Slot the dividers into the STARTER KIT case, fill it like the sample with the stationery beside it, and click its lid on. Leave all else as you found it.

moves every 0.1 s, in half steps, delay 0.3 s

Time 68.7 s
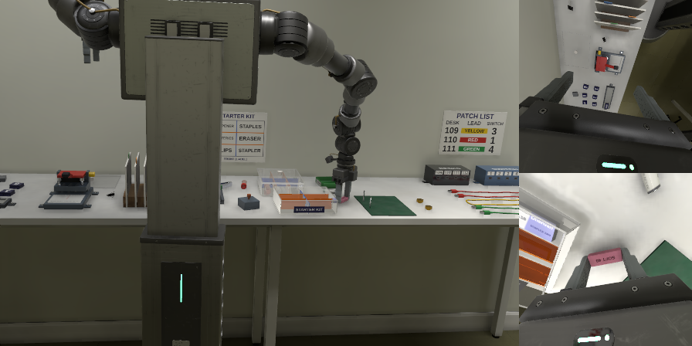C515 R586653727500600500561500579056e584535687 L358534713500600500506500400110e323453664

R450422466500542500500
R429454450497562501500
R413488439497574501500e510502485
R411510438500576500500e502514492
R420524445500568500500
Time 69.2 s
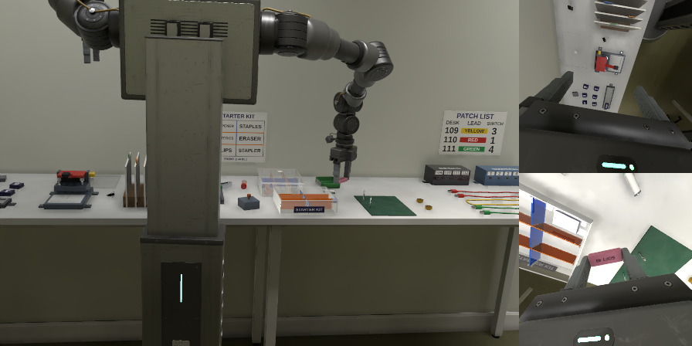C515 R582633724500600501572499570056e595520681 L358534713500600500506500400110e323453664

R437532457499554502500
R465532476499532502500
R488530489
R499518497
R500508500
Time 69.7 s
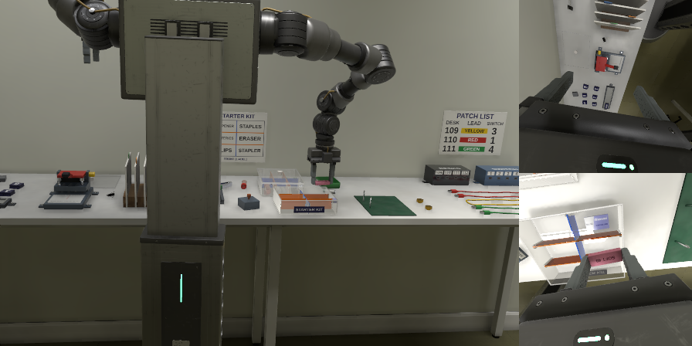C515 R562634710500600500598500519056e596524679 L358534713500600500506500400110e322453664

hold
hold
hold
R500506500
R501512503
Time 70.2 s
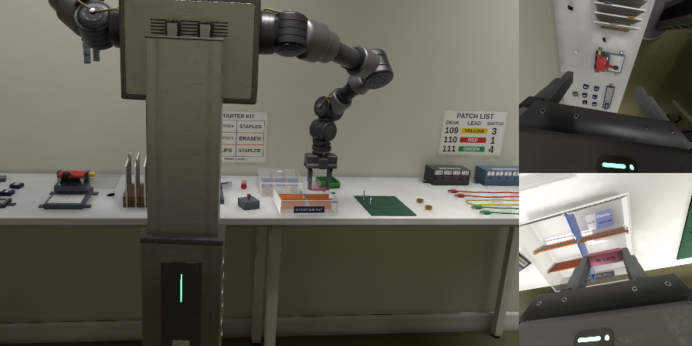C515 R561638709500600500599500514056e594527679 L358534713500600500506500400110e322453664

R502522501
R502528501
R500534500
R498538499
R498542499
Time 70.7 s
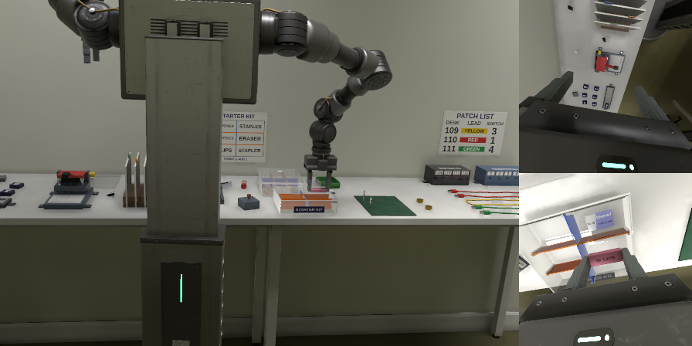C515 R561641709500600500599500514056e594528680 L358534713500600500506500400110e322453664

R500542500
R500536500
R500528500
R500516500
R500506500501500498510
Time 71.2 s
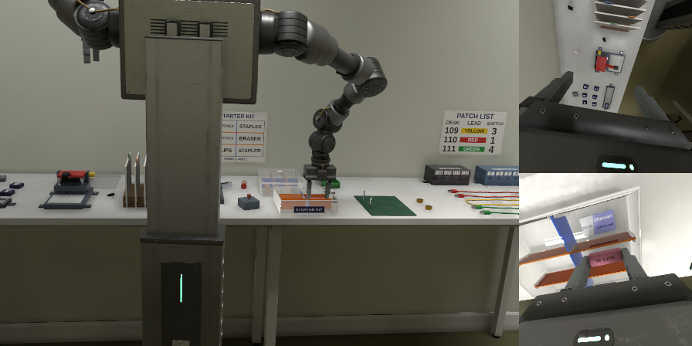C515 R561650709500600500599500514056e590534681 L358534713500600500506500400110e322453664

R501500498501500498505
hold
hold
R500500500
hold
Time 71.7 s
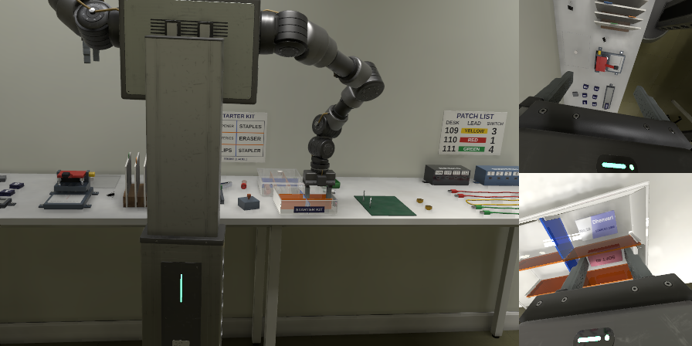C515 R561654709501600500599499514061e589537681 L358534713500600500506500400110e322453664

hold
R500486500 L500512500500492500500
R500468500 L502528501500482500492
R499436502 L506556501501464498500
R497410501500500500504 L507580504503450499484
R493388508e531430494 L509604505501434498500
R486378513499500502512e523426499 L511618506501424498491e487574541
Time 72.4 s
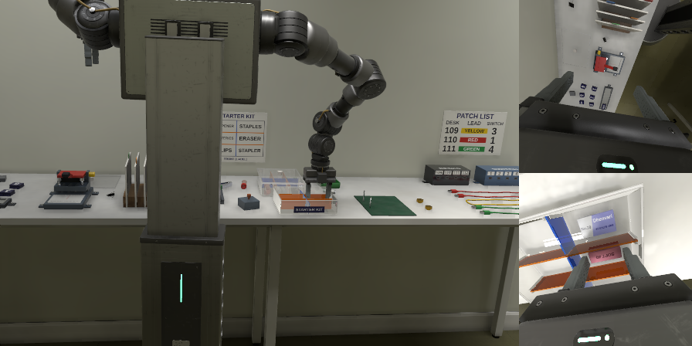C515 R561650709500600500599499514061e590535681 L358537713500600500514500401103e322454665

R477368522 L513628505502418496500e488588543
R471368525497500501505 L512630507502418496491e487602541
R471376528 L512628507502418496500e493598537
R473390524 L512630507500416496491e496596532
R480420516 L513630505500416496500e505590532
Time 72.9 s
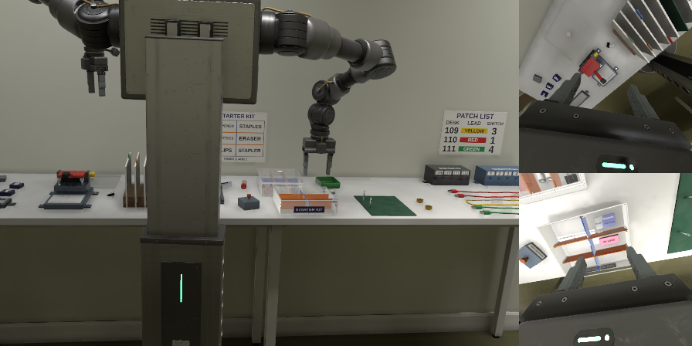C515 R558622712500600501599500514077e596519679 L361565714501600501567500426078e319470674

R488450509 L513628505500416496492e511588531
R495476504 L513630505502416496500
R499494502500500500503 L514630508502418496491
L514630508500418496500
R500500500 L512626507498418495494
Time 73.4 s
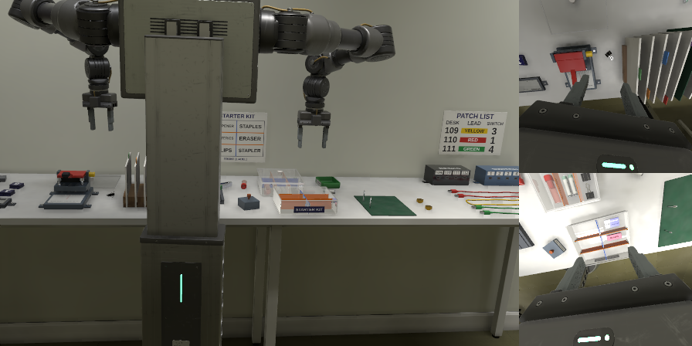C515 R553601716500600500599500514078e596507682 L364597716503600502599497488058e320493683

L511614506498426495500
L509598505500436496500
L506570506501454498500e520550509
L505546503501472498500
L504520502501488498500
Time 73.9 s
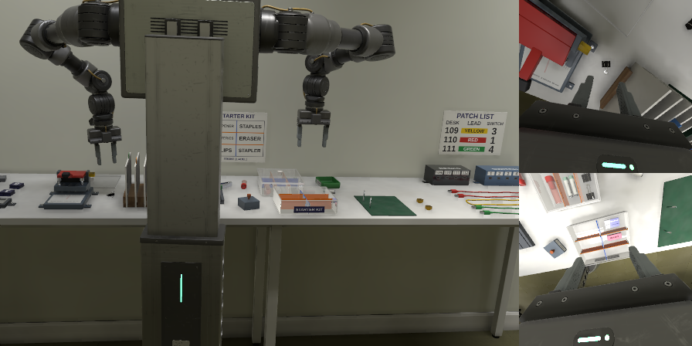C515 R552600717500600500599500514081e596507682 L367627717505600503585494552043e325515687

L502504501500496500497
hold
hold
hold
hold
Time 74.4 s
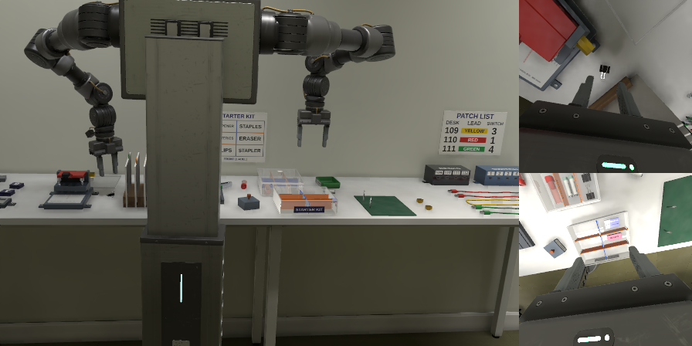C515 R553600717500600500599500514081e596507682 L368635718505600504574494567040e328523688

hold
L501514498
L501530498
L502550496501500498500
L503560499
L503566499
L504562502
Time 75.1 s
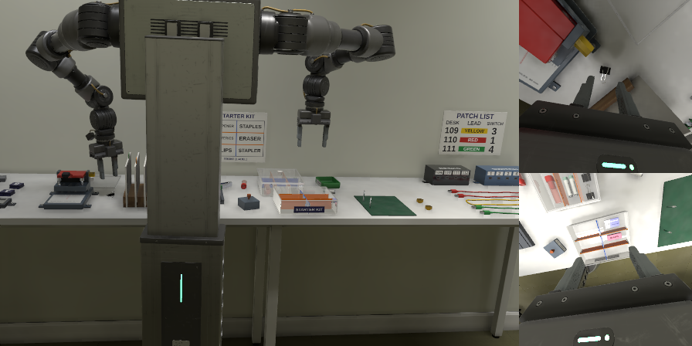C515 R553600717500600500599500514081e596507682 L368639717505600504574494567040e329525689

L504550502
L504538502
L502520501
hold
hold
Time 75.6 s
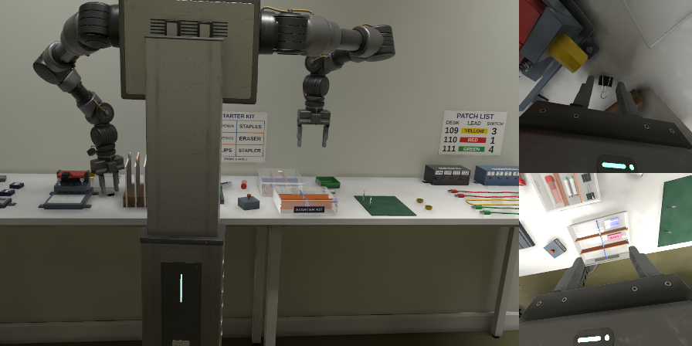C515 R553600717500600500599500514081e596507682 L368654718506600504574493566040e334535689

L498500499500500500495
hold
L500500500500500500495
L500498500500500500495
hold
L500500500500500500495
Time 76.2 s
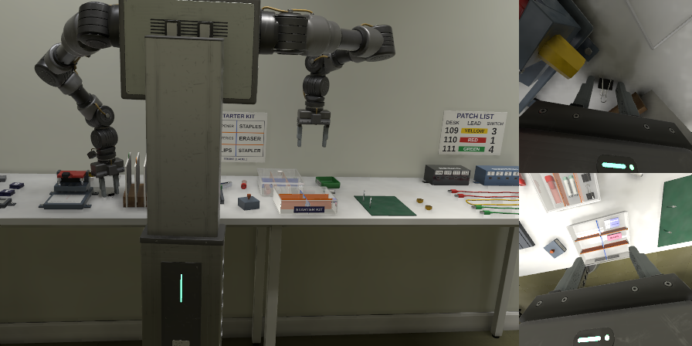C515 R553600717500600500599500514081e596507682 L368655718506600505574493567035e335537689

hold
L500500500500500500495
hold
L500500500500500500495
hold
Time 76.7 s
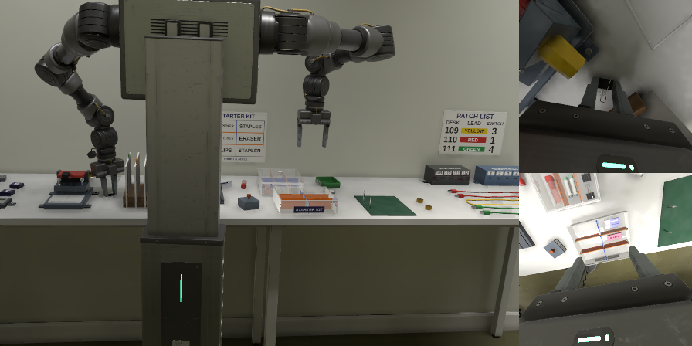C515 R553600717500600500599500514081e596507682 L368655718506600505574493567025e335537689

hold
L501488498500500500504
L499472497
L498442499e477456501
L496418498e469440499
L495398497e463428496
L496388495e464426492
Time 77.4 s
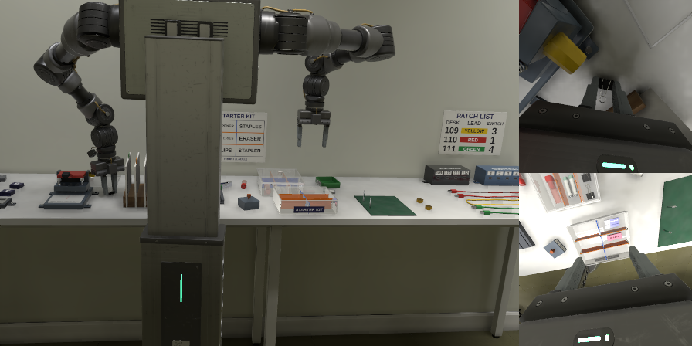C515 R553601717500600500599500514081e596507682 L369653717506600505574493566024e334536689

L496384495e466424488
L497384496e467426485
L499384497499504502500e476426489
L506386497499512502500
L522394498498530504500
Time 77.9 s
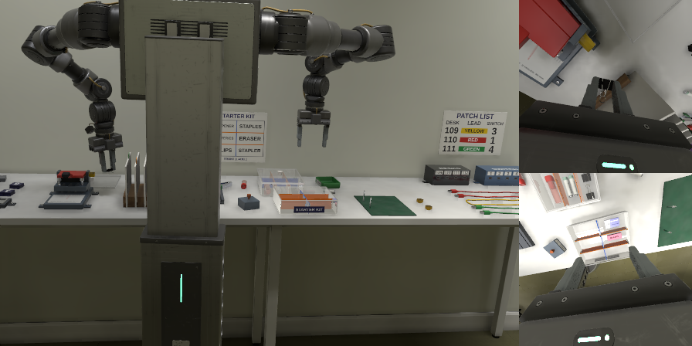C515 R553600717500600500599500514081e596507682 L368629717506600505574492567024e325519687

L539410499500552504500
L557444499499570506500
L564478500499578506500
L568502501499580506500e562494554
L569510503500582504500e563496552
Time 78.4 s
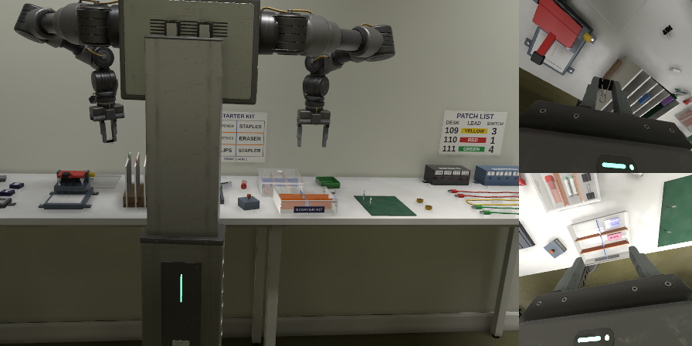C515 R552600717500600500599500514081e596507682 L371602716505600504586494551024e323502686

L568514501500582504500e568498551
L567512502499580502500
L560514498499574502500
L552508501499564502500
L538508500499546502500
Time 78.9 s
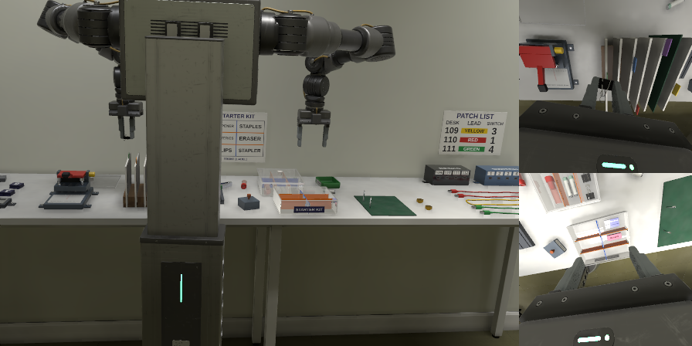C515 R553600717500600500599500514081e596507682 L388601717502600502599499485024e337500699

L522506501499528502500
L510502499500512500500
L503500499500504500500
hold
hold
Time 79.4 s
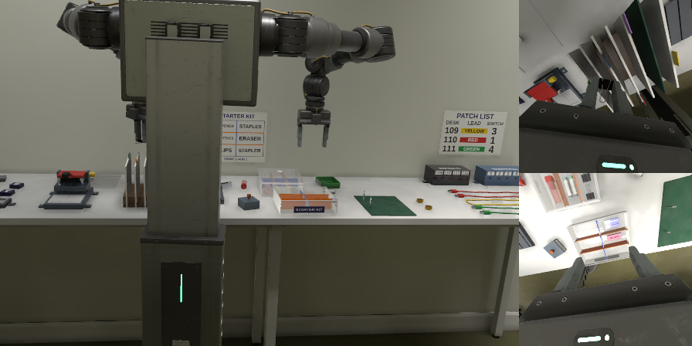C515 R553601717500600500599500514081e596508682 L399603717500600500581500441024e349501706

hold
B500500498
B500500491
B500500481
R503500499 B500500470
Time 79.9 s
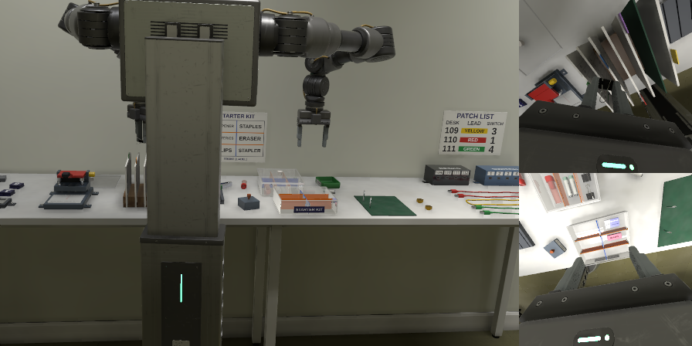C515 R553601717500600500599500514081e596508682 L400603717500600500580500440024e349501706

R504500497 B500500460
L504500500 B500500450
R504500497 B500500442
B500500435
R501500498 L501498498500502500500 B500500428
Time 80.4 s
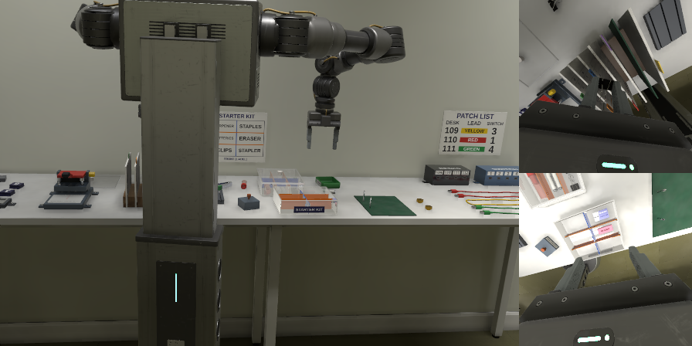C515 R563600707500600500600500504081e602508671 L410603722500600500574500433024e357501714

B500500423
B500500418
R502500496 B500500417
L500500500 B500500415
L500500500 B500500416
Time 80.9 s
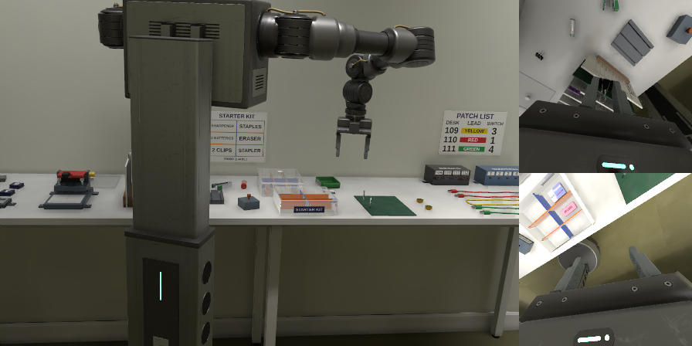C515 R585600677500600500598500479081e613508635 L441603730500600500554500416024e386501735

B500500416
B500500419
B500500423
B500500428
B500500435
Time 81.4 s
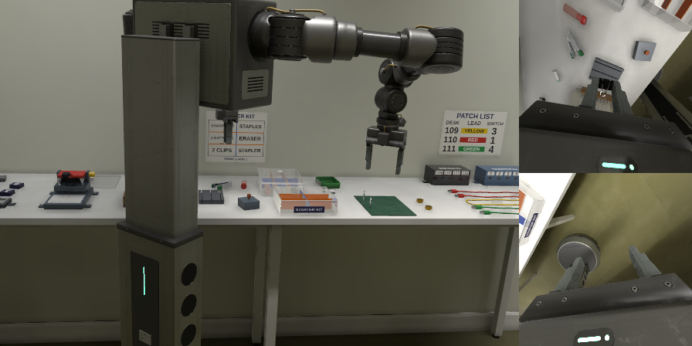C515 R601601636500600500587500451081e615508586 L479603729500600500527500404024e428501750

B500500441
R498498504 L497500501 B500500450
B500500459
B500500469
R499500502 L496500503 B500500479
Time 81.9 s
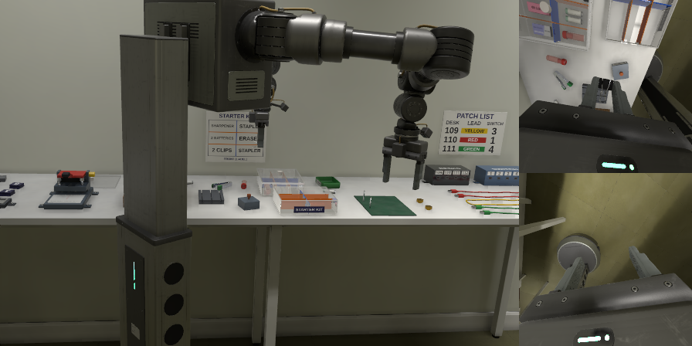C515 R604601600500600500573500432081e606508548 L508603720500600500503500400024e465501752

B500500490
R500500504 L496500503500498500500
hold
hold
hold
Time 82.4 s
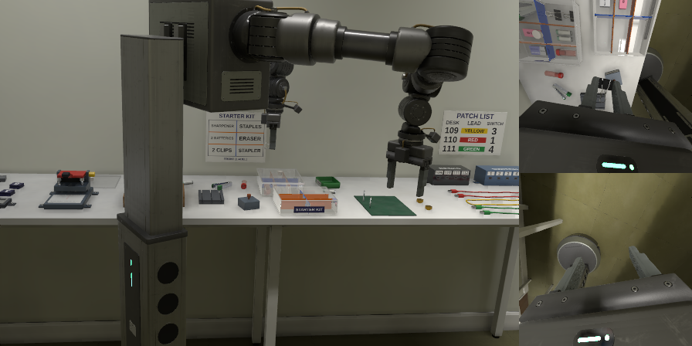C515 R603601588500600500567500426081e599508533 L517603715500600500495500400024e480501751

hold
L504506493500508500500
L507514488500518500500
L515528476500538500500
L524540465500554500500
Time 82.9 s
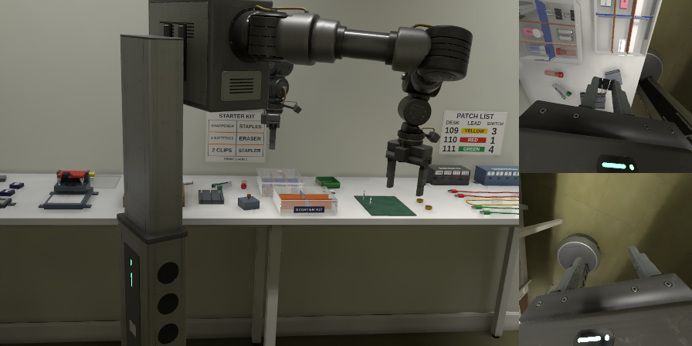C515 R603601589500600500567500426081e599508534 L517603715500600500495500400024e480501751

L533552452500570500500
L535562444500580500500
L536564442501586498500e562538449
L535564444499586497500e560540444
L537562445499586497500e546554450
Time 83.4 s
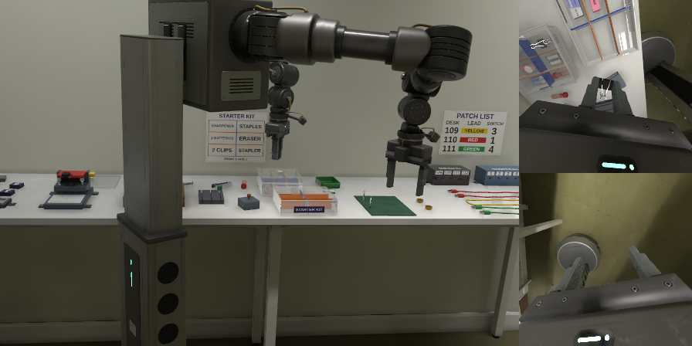C515 R603600589500600500567500426081e599508534 L522613707499600500455500411024e488507746

L535564444500584500500e543560446
L531562451500576500500e535558448
L526558460500562500500e524554456
L516548475498538499500e507548474
L506538489501516498500
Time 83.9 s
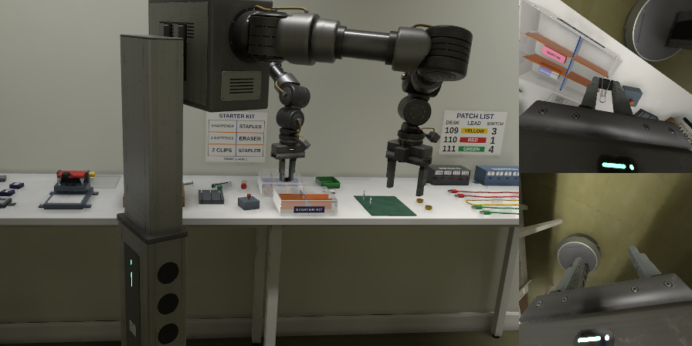C515 R603601589500600500567500426081e599508534 L531629693500600500407500463024e501519732

L500522500
hold
hold
hold
hold
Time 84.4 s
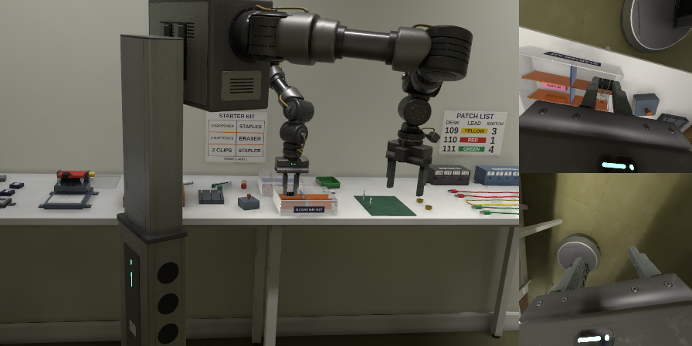C515 R603601589500600500567500426081e599508534 L534638689500600501401500486024e505529725

hold
L501506503
L500512504
L501522503
L501528503
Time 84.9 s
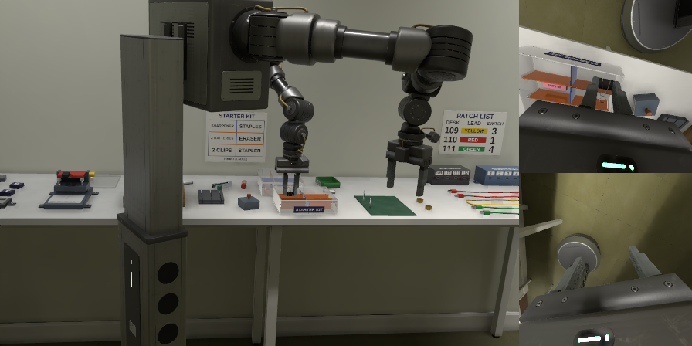C515 R603601589500600500567500426081e599508534 L534638689500600501401500486024e505529725

L500536500
L500540500498500499500
L500542500
L499542502e492536489
L500536500e489538492
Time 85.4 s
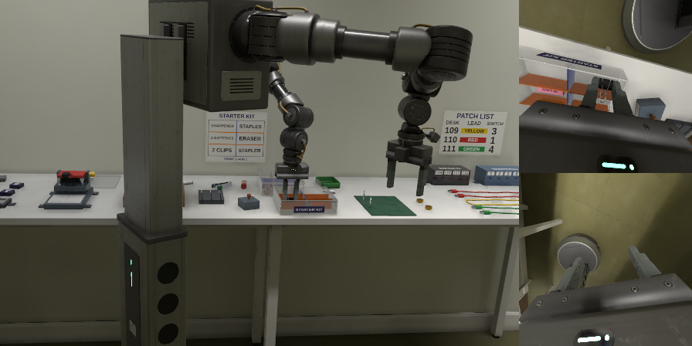C515 R603601589500600500567500426081e599508534 L534645690500600500401500486024e504533724

L500530500e488534493
Le493520496
L500506500500500500510
L498500499500500500503
hold
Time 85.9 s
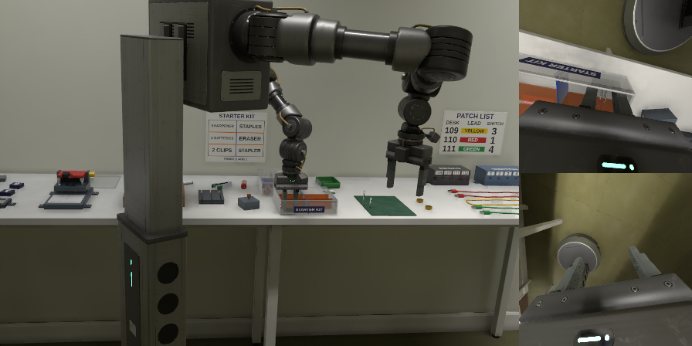C515 R603601589500600500567500426081e599508534 L534654690500600500401500486024e502541721

hold
hold
L499500502
hold
hold
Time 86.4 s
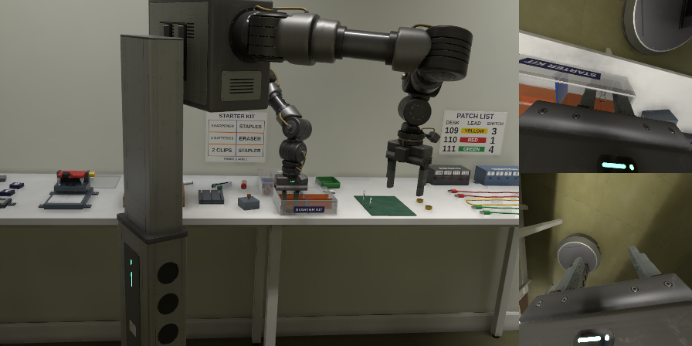C515 R603601589500600500567500426081e599508534 L534654690500600500401500486027e502542721

L500500500
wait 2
L500486500
L500470500
L500440500
L497420505500496500500
L482416524500478500500
L462432550499458502503
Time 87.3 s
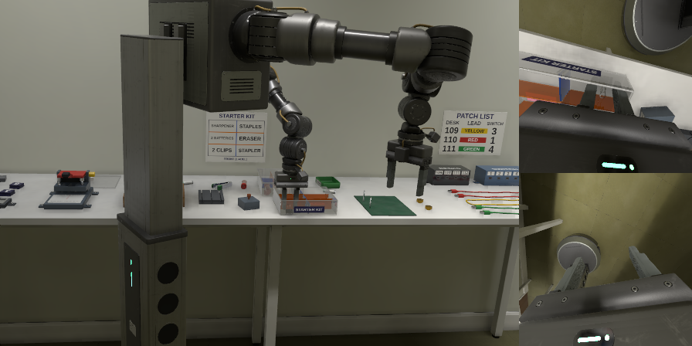C515 R603601589500600500567500426081e599508534 L534651690500600500401500486027e502540722

L441460575499436502500
L429484593499424502500
L422500601500416500500
L422500601500414500500
L423498599500414500500
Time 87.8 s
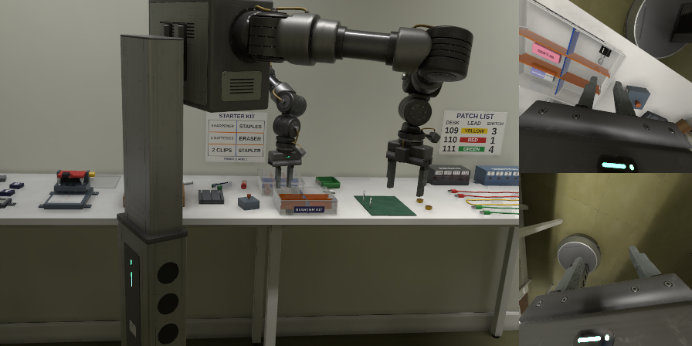C515 R604601589500600500567500426081e599508534 L526635700500600500410500456030e495529736

L423498599499416502503
L423498599499416502500
L423498599500416500500
L425498600502416501500e402488529
L426500599502416501500e408484523
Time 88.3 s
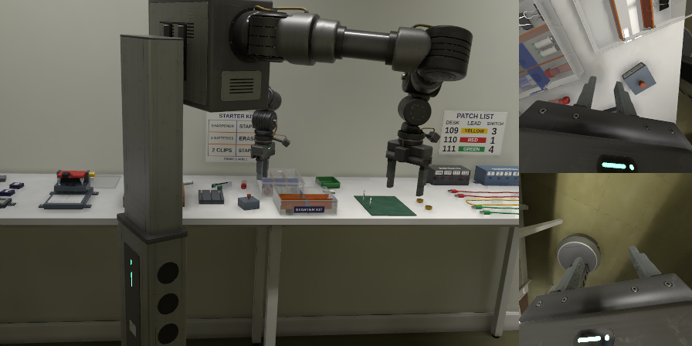C515 R603601589500600500567500426081e599508534 L507634725500600499463499407033e468529752

L425498600500414500500e411484518
L425498596500416500503
L431498590500424500500
L440500577500436500500
L458500557500454500500
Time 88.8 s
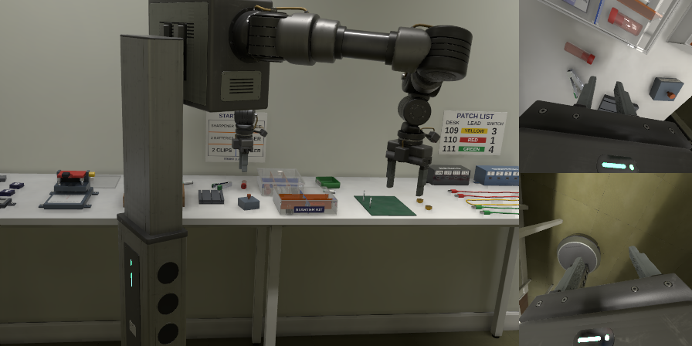C515 R603601589500600500567500426081e599508534 L489634750500600500534500406033e444526759

L474500536500470500500
L490498515502486501500
hold
hold
hold
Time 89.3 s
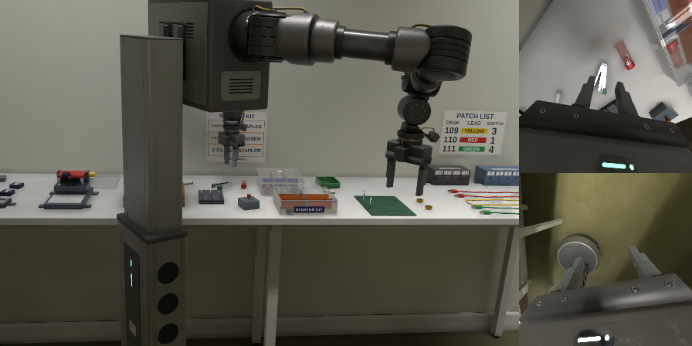C515 R603600589500600500567500426081e599508534 L477634765500600499571499429036e430525760

hold
L498514499
L498530499
L496550498500498500500
L496562500
L496566498
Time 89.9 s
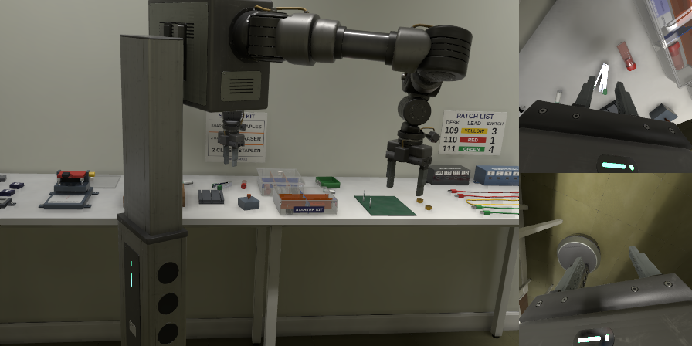C515 R603600589500600500567500426081e599508534 L477634765500600500571500430036e430525760

L498562499
L500550500
L500538500
L500522500
hold
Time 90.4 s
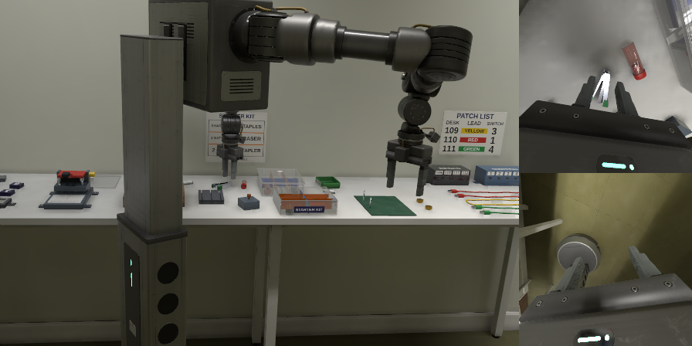C515 R603601589500600500567500426081e599508534 L476649764500600500572500430036e434534758

hold
L500498500500500500463
hold
hold
hold
hold
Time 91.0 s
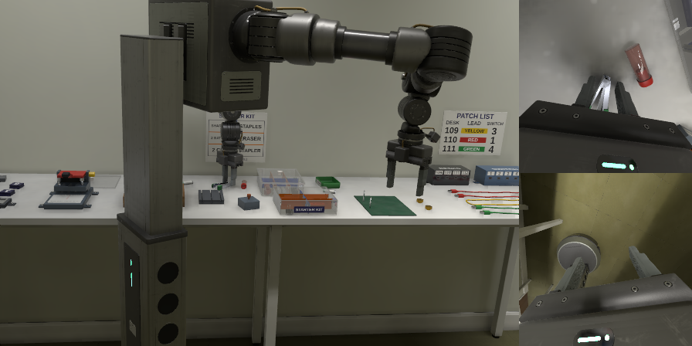C515 R603601589500600500567500426081e599508534 L476654765500600500572500430036e436537757

hold
hold
hold
L498488499
L501470498
L505440496500494500500
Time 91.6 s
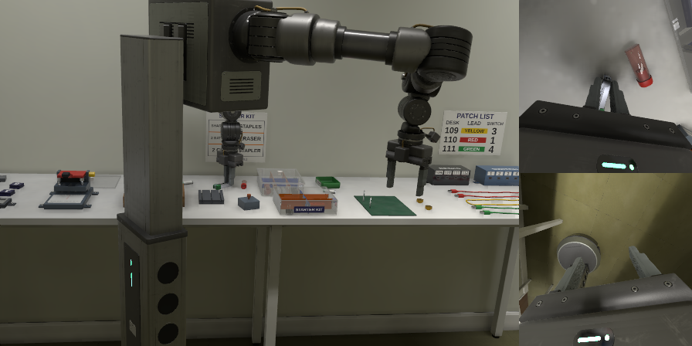C515 R603601589500600500567500426081e599508534 L476654765500600500572500430017e436537757

L514418487500486500500e482450516
L537416465498466499500e500456513
L562428445498444499500
L582454429499426502500
L592476423499420502500
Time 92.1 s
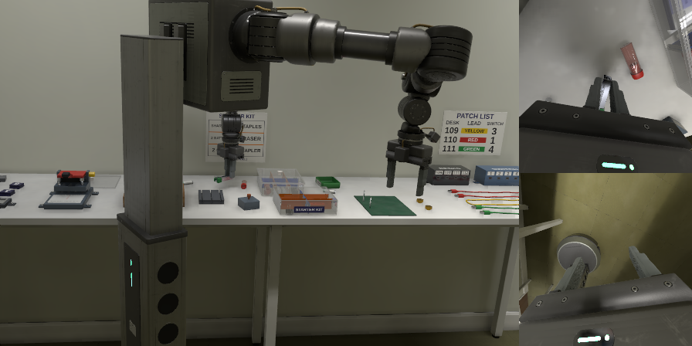C515 R603600589500600500567500426081e599508534 L477644764500600500575500433016e433531759

L595490417499416502500
L592494418500414500500
L590494419500414500500
L592492418500414500500
L591492420500414500500e596522461
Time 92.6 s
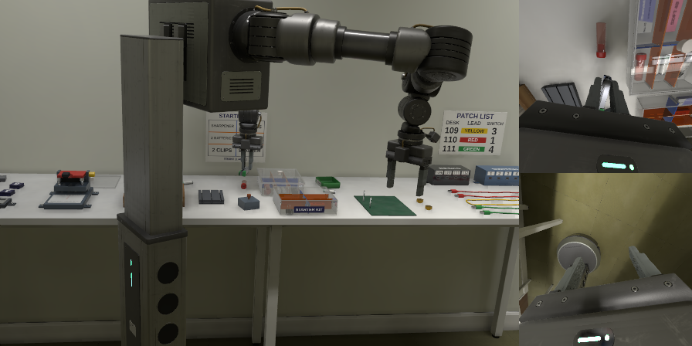C515 R604601589500600500567500426081e599508534 L496633747500600500599500486016e445531758

L594492419500414500500e599516456
L594492419500414500500e604504452
L592490418498414499500e606492448
L592490418498414499500e605486441
L591492420500414500500e601490432
